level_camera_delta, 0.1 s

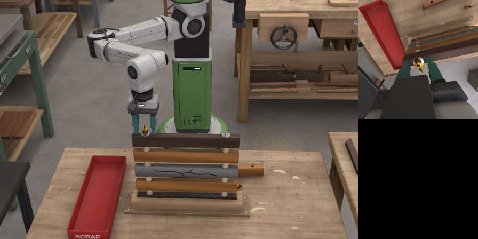R -135 894 1384, 0 100 0, 99 0 -11, 47. Base. Camera 1967, -1 53 85, 100 2 0

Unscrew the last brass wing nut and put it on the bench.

R501499500500553500500 B500500500
